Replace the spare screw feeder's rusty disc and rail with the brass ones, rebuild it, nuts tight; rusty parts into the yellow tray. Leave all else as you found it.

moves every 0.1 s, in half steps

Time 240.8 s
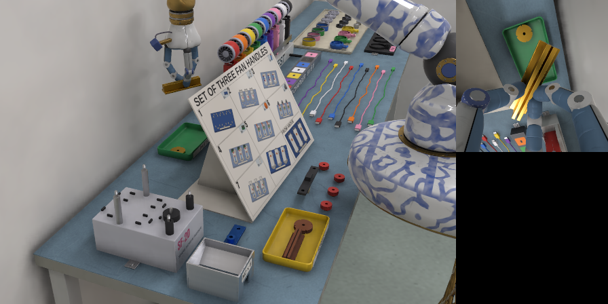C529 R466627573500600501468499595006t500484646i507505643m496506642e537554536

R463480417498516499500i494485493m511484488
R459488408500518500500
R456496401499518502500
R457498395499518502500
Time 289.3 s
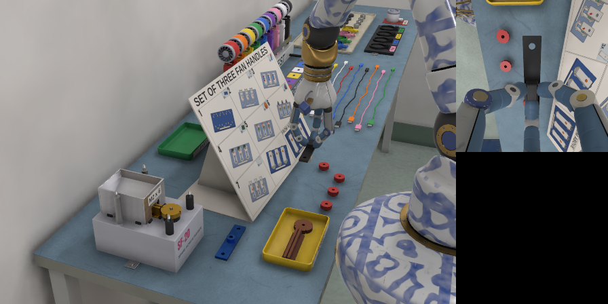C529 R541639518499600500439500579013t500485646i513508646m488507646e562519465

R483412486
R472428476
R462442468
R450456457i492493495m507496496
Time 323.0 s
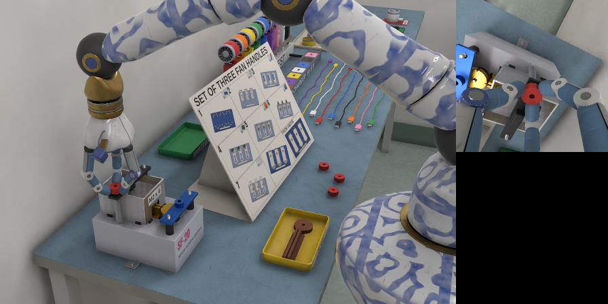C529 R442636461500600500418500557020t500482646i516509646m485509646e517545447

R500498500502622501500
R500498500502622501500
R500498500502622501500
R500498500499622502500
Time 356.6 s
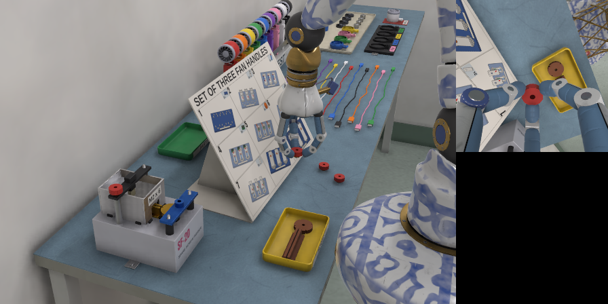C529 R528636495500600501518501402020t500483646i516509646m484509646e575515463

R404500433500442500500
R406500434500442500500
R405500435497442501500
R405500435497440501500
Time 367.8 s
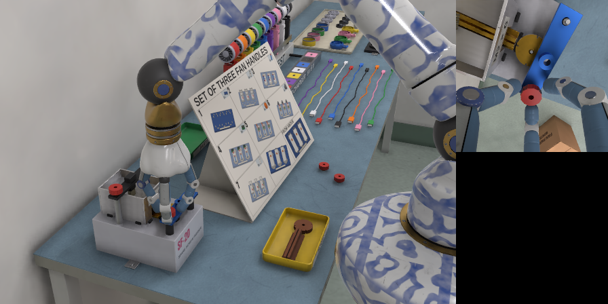C529 R468644453500600500588500452030t500477647i520512647m480511647e534536465

R501500498i495497500
Rt500506500i495497500m505497500
Rt500500499i495497499m500500499
Rt500504498i496498498m504497498
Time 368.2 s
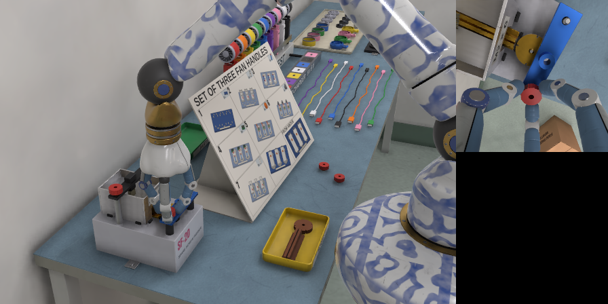C529 R468644453500600500588500452023t500480647i516509648m483510647e534535464

R500500500500510500500t500510495i489494494m511494494
R500500500500548500500t500513495i487493493m514492493
R501500498500592500500
R501500498500616500500t500512495i486493493m513491493
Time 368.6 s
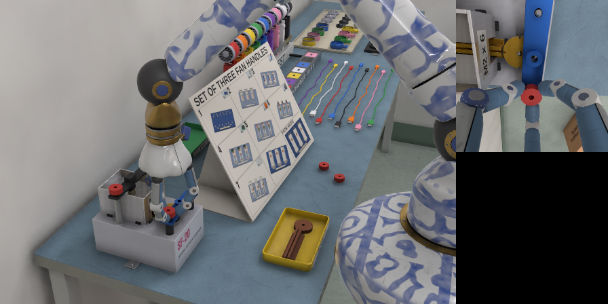C529 R468644453500600500559500419020t500482647i515508647m484510646e533534462

R500500500500620500500t500513494i485492491m515490492
R502500501500622500500t500515493i483491490m516489491
R502500501502622501500i482490490m517489490
R500500500502622501500t500515493
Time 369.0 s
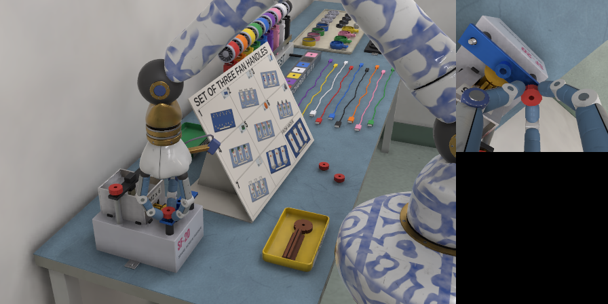C529 R468644453500600500487500401020t500482647i514508646m484510646e532531454

R500500500500622500500i483490490m518488490
R500500500500622500500
R502500501500622500500
R502500501502620501500
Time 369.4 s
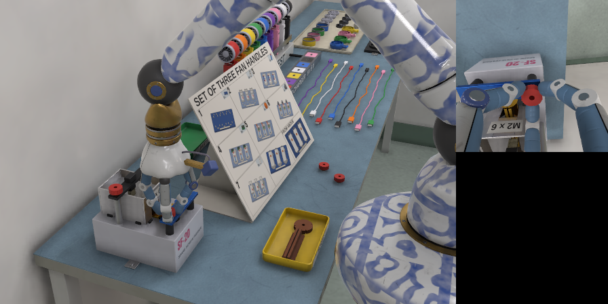C529 R468644452500600500410500457020t500483647i515509646m484510646e530530446

R501500503502620501500
R501500503500622500500
R501500503500622500500
R502500501500622500500
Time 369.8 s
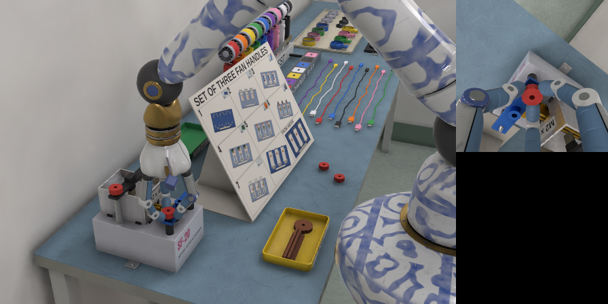C529 R467644452500600500409500541020t500483647i516508647m485510646e528529439

R502500501502622501500
R502500501502622501500
R502500501502620501500i481491489m516487490
R502500501500620500500
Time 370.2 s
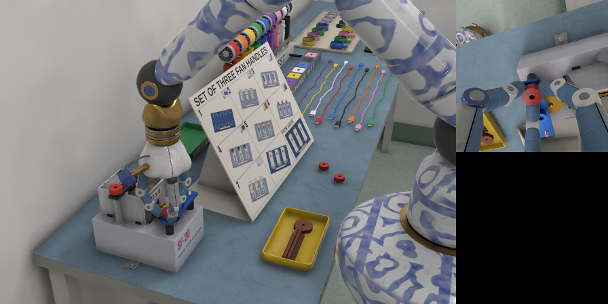C529 R467644452500600500473500596020t500483647i516508647m485510646e526530432

R504500502500622500500
R504500502502622501500
R504500502502622501500
R502500501502622501500
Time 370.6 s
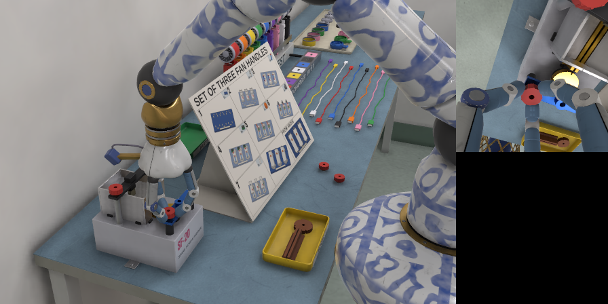C529 R467644452500600500557500582020t500482647i515508646m485509646e525531424

R503500499502622501500
R503500499502622501500
R503500499500614500500
R502500501500572500500
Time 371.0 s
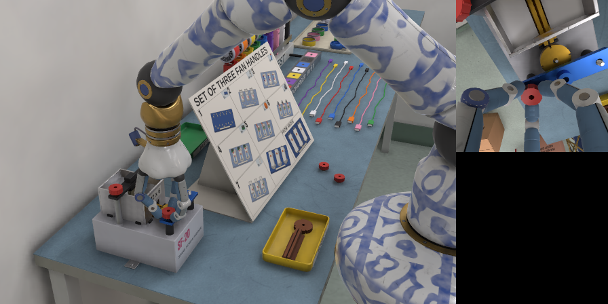C529 R467644452500600500598500522020t500482647i515508646m484509646e523534417

R502500501501528498500
hold
hold
Rt500511495i486493493m513491493
Rt500504498i495498498m504497498
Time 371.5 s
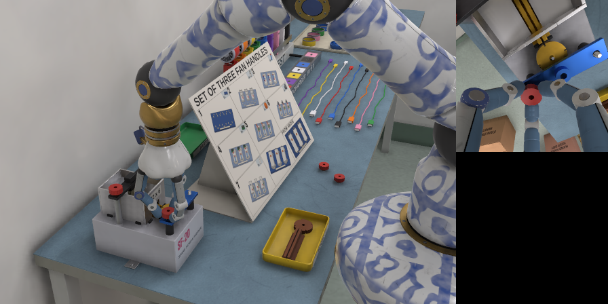C529 R467644452500600500600500509020t500482647i515508646m484509646e522535416

R503500499500498500500t500499500i501500500m499500500
R501500498500490500500t500499500i501501500m499501500
R500500500500452500500t500499500i502501500m499501500
R500500500498408499500t500498500i502501500m498501500
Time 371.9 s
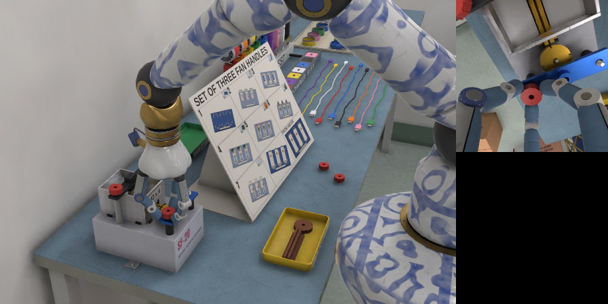C529 R467644452500600500597500523024t500479647i517510647m483510647e522534417

R502500501498384499500t500497500i503501500m497502500
R500500500498378499500t500497499
R500498500498378499500t500499500i502501500m499501500
R500498500498378499500
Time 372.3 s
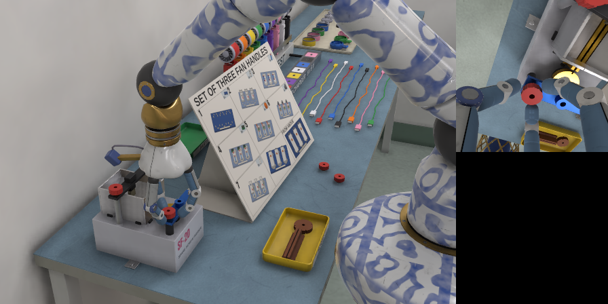C529 R468644452500600500537500593030t500476647i520511647m480511647e524532424

R500500500498380499500t500501500
R500500500498380499500i500501500
R500498500498378499500
R502500501498378499500
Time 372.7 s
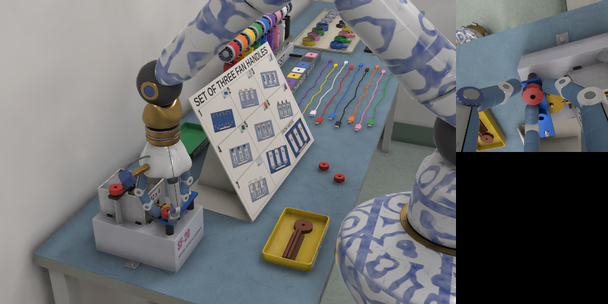C529 R468644452500600500452500588030t500477647i520511647m480511647e526530432

R502500501500378500500
R500500500500380500500
R500498500498380499500
R500498500499378497500
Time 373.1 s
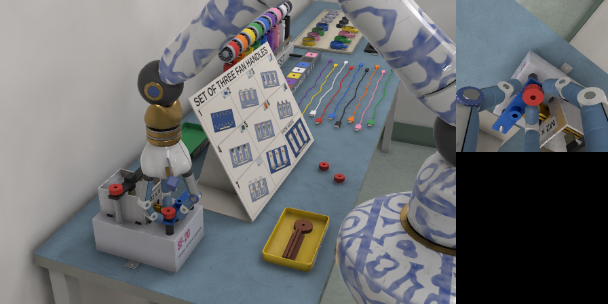C529 R468644453500600500402500520030t500477647i520512647m480511647e528529439

R500500500499378497500
R500500500498378499500
R500500500498380499500
R500500500498380499500
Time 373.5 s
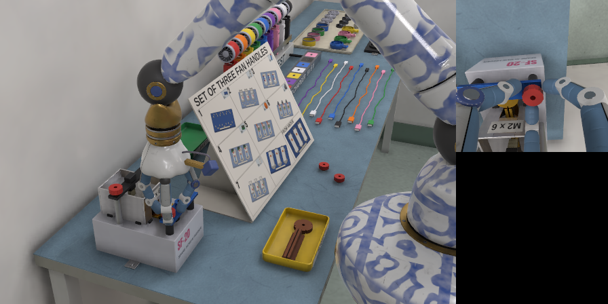C529 R468644453500600500422500438030t500477647i520512647m480511647e530530447

R500500500498378499500
R500500500498378499500
R502500501500378500500
R500500500500380500500
